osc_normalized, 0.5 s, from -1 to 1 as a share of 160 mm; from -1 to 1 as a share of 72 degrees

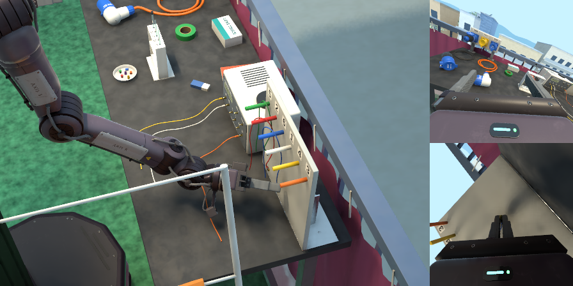R 508 -529 918, 70 -71 -5, 39 44 -80, 5. L 377 397 996, 96 -26 -7, -23 -93 29, 110. Base. Camera -139 -1261 2186, 36 55 -75, 83 -56 -2

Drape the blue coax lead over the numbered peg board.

[0.000, 0.000, 0.000, 0.000, 0.000, 0.000, 0.57, 0.000, 0.000, 0.000, 0.000, 0.000, 0.000, -1.00, 0.000, 0.000, 0.000]
